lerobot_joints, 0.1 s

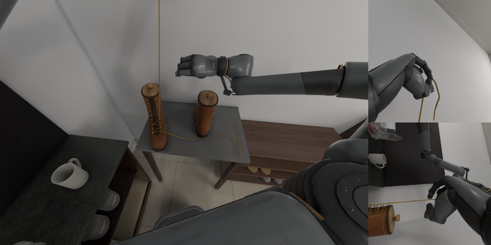R joints 91 95 -106 118 37 44 3, 558 -124 397, 66 65 -38, -42 74 53, 4, tips 17 32 108, 25 61 109, 6 44 75, -13 40 67. L joints 90 48 -41 89 134 -16 4, 578 -109 726, -7 -98 -19, -52 20 -83, 0, tips 17 -40 108, 24 -50 109, 6 -45 65, -13 -42 58. Torso joints 635. Base. Camera 125 -21 631, 62 -17 -76, -27 -96 0
{"right_j1.pos": 90.6, "right_j2.pos": 94.5, "right_j3.pos": -105.9, "right_j4.pos": 118.1, "right_j5.pos": 36.6, "right_j6.pos": 43.9, "right_j7.pos": 2.6, "right_grip.pos": 4, "right_thumb_x.pos": 16.9, "right_thumb_y.pos": 32.2, "right_thumb_z.pos": 108.1, "right_index_x.pos": 25.2, "right_index_y.pos": 60.5, "right_index_z.pos": 108.9, "right_middle_x.pos": 5.6, "right_middle_y.pos": 43.9, "right_middle_z.pos": 74.8, "right_ring_x.pos": -13.1, "right_ring_y.pos": 39.9, "right_ring_z.pos": 66.7, "left_j1.pos": 89.9, "left_j2.pos": 48.2, "left_j3.pos": -40.9, "left_j4.pos": 88.6, "left_j5.pos": 133.8, "left_j6.pos": -16.2, "left_j7.pos": 3.8, "left_grip.pos": 0, "left_thumb_x.pos": 17.2, "left_thumb_y.pos": -39.7, "left_thumb_z.pos": 108.0, "left_index_x.pos": 24.2, "left_index_y.pos": -50.2, "left_index_z.pos": 109.1, "left_middle_x.pos": 5.6, "left_middle_y.pos": -44.9, "left_middle_z.pos": 65.0, "left_ring_x.pos": -13.4, "left_ring_y.pos": -41.9, "left_ring_z.pos": 58.2, "t1.pos": 635.2, "forward.pos": 0.0, "left.pos": 0.0, "turn_left.pos": 0.0}

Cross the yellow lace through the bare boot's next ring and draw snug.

{"right_j1.pos": 90.6, "right_j2.pos": 94.6, "right_j3.pos": -105.9, "right_j4.pos": 118.2, "right_j5.pos": 36.6, "right_j6.pos": 43.9, "right_j7.pos": 2.6, "right_grip.pos": 4, "right_thumb_x.pos": 17.1, "right_thumb_y.pos": 31.7, "right_thumb_z.pos": 107.3, "right_index_x.pos": 25.3, "right_index_y.pos": 60.4, "right_index_z.pos": 108.9, "right_middle_x.pos": 5.6, "right_middle_y.pos": 43.9, "right_middle_z.pos": 74.2, "right_ring_x.pos": -13.4, "right_ring_y.pos": 39.8, "right_ring_z.pos": 66.1, "left_j1.pos": 90.4, "left_j2.pos": 47.7, "left_j3.pos": -40.3, "left_j4.pos": 87.7, "left_j5.pos": 133.6, "left_j6.pos": -16.5, "left_j7.pos": 3.9, "left_grip.pos": 0, "left_thumb_x.pos": 18.0, "left_thumb_y.pos": -44.7, "left_thumb_z.pos": 105.6, "left_index_x.pos": 24.3, "left_index_y.pos": -46.2, "left_index_z.pos": 106.8, "left_middle_x.pos": 5.6, "left_middle_y.pos": -44.9, "left_middle_z.pos": 64.9, "left_ring_x.pos": -13.3, "left_ring_y.pos": -41.9, "left_ring_z.pos": 58.1, "t1.pos": 635.2, "forward.pos": 0.0, "left.pos": 0.0, "turn_left.pos": 0.0}
